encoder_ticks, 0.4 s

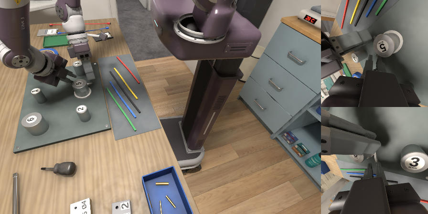R joints -20 45 39 78 61 29 -56, 399 32 871, -12 41 -90, 29 -86 -43, 14. L joints -3 68 10 76 44 49 117, 468 48 879, -24 -51 -82, 44 70 -56, 14. Torso joints 810. Base. Camera 238 586 1317, -15 -63 -76, -99 16 6
1825,2566,2497,2939,2742,2379,1411,14,2009,2823,2157,2917,2546,2610,3375,14,810,0,0,2048

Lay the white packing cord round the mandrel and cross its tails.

1832,2463,2450,3067,2617,2345,1537,37,2037,2707,2159,3001,2488,2606,3359,37,810,0,0,2048
